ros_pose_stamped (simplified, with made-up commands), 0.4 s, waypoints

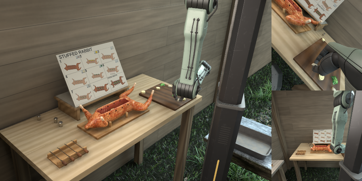R 156 -323 48, -1 -1 -100, 98 -18 -1, 1, tips 19 42 149, 22 71 150, 8 52 85, -13 49 76. Base. Camera -15 1236 839, 25 -86 -44, -95 -30 4
pose: {position: {x: 0.1555, y: -0.3228, z: 0.0484}, orientation: {x: 0.769, y: 0.639, z: -0.008, w: 0.002}}
gripper: {position: 0.0005}
thumb: {thumb_x: 0.0192, thumb_y: 0.0423, thumb_z: 0.1491}
index: {index_x: 0.0216, index_y: 0.0714, index_z: 0.1504}
middle: {middle_x: 0.0082, middle_y: 0.0524, middle_z: 0.0850}
ring: {ring_x: -0.0135, ring_y: 0.0493, ring_z: 0.0762}
base: {forward: 0.0000, left: 0.0000, turn_left: 0.000}

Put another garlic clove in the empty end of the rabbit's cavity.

pose: {position: {x: 0.2025, y: -0.3470, z: 0.0495}, orientation: {x: 0.890, y: 0.457, z: -0.007, w: 0.001}}
gripper: {position: 0.0000}
thumb: {thumb_x: 0.0195, thumb_y: 0.0454, thumb_z: 0.1487}
index: {index_x: 0.0220, index_y: 0.0672, index_z: 0.1498}
middle: {middle_x: 0.0081, middle_y: 0.0523, middle_z: 0.0855}
ring: {ring_x: -0.0135, ring_y: 0.0494, ring_z: 0.0762}
base: {forward: 0.0002, left: 0.0000, turn_left: 0.000}
